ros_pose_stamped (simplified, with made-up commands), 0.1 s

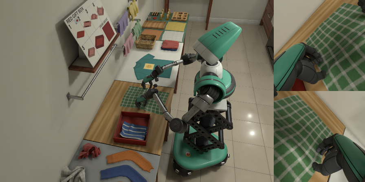R 524 -106 37, -1 -1 -100, 98 17 -2, 29, tips 15 25 125, 21 69 125, 4 69 126, -13 70 122, -28 72 110. L 520 108 38, -2 1 -100, -98 18 2, 24, tips 15 -28 124, 21 -67 125, 4 -67 126, -13 -67 122, -27 -69 110. Base. Camera 195 1247 1303, 22 -70 -68, -97 -25 -6
right_pose: {position: {x: 0.5236, y: -0.1062, z: 0.0366}, orientation: {x: -0.643, y: -0.765, z: 0.008, w: 0.002}}
right_gripper: {position: 0.0293}
right_thumb: {thumb_x: 0.0148, thumb_y: 0.0247, thumb_z: 0.1245}
right_index: {index_x: 0.0211, index_y: 0.0689, index_z: 0.1251}
right_middle: {middle_x: 0.0044, middle_y: 0.0693, middle_z: 0.1255}
right_ring: {ring_x: -0.0125, ring_y: 0.0697, ring_z: 0.1216}
right_little: {little_x: -0.0275, little_y: 0.0723, little_z: 0.1095}
left_pose: {position: {x: 0.5200, y: 0.1078, z: 0.0380}, orientation: {x: 0.640, y: -0.768, z: -0.007, w: 0.004}}
left_gripper: {position: 0.0243}
left_thumb: {thumb_x: 0.0147, thumb_y: -0.0276, thumb_z: 0.1243}
left_index: {index_x: 0.0209, index_y: -0.0665, index_z: 0.1253}
left_middle: {middle_x: 0.0040, middle_y: -0.0673, middle_z: 0.1256}
left_ring: {ring_x: -0.0127, ring_y: -0.0673, ring_z: 0.1220}
left_little: {little_x: -0.0273, little_y: -0.0692, little_z: 0.1096}
base: {forward: 0.0000, left: 0.0000, turn_left: 0.000}

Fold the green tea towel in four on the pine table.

right_gripper: {position: 0.0292}
right_thumb: {thumb_x: 0.0149, thumb_y: 0.0247, thumb_z: 0.1247}
right_index: {index_x: 0.0211, index_y: 0.0691, index_z: 0.1252}
right_ring: {ring_x: -0.0126, ring_y: 0.0696, ring_z: 0.1217}
right_little: {little_x: -0.0275, little_y: 0.0721, little_z: 0.1095}
left_pose: {position: {x: 0.5210, y: 0.1072, z: 0.0377}, orientation: {x: 0.640, y: -0.768, z: -0.007, w: 0.004}}
left_thumb: {thumb_x: 0.0148, thumb_y: -0.0272, thumb_z: 0.1244}
left_index: {index_x: 0.0209, index_y: -0.0664, index_z: 0.1253}
left_middle: {middle_x: 0.0041, middle_y: -0.0672, middle_z: 0.1256}
left_ring: {ring_x: -0.0127, ring_y: -0.0672, ring_z: 0.1220}
left_little: {little_x: -0.0274, little_y: -0.0690, little_z: 0.1096}
base: {forward: 0.0000, left: -0.0002, turn_left: 0.000}
